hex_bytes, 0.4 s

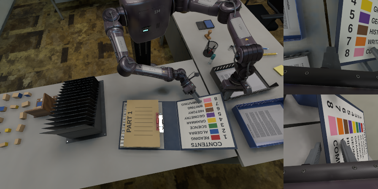R 326 808 362, 57 31 -76, -43 -67 -60, 44. L 451 730 342, 0 97 -26, -100 1 3, 0. Base. Camera 1616, -5 89 46, 100 5 0

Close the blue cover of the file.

80180080C80080080098A8037B07F1800800800FFF800800800
